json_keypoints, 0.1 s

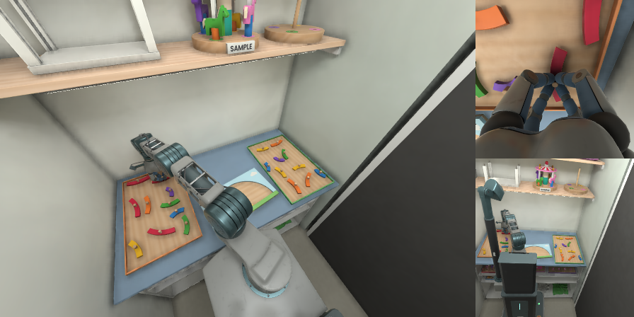R 706 279 38, 0 0 -100, 73 -68 0, 10, tips 0 -13 158, 14 0 158, 0 16 158, -14 0 158. Base. Camera 12 128 784, 62 -30 -73, -44 -90 0
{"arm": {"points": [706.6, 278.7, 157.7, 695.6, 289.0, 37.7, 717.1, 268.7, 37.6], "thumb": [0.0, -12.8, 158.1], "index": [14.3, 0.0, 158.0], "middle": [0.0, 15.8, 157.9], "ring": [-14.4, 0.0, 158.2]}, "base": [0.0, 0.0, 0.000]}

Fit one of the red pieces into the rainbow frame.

{"arm": {"points": [706.1, 277.8, 171.7, 698.6, 284.8, 51.7, 713.2, 271.1, 51.7], "thumb": [0.0, -2.3, 152.5], "index": [0.6, 0.0, 149.9], "middle": [0.0, -0.3, 149.9], "ring": [-0.8, 0.0, 150.1]}, "base": [0.0, 0.0, -0.001]}
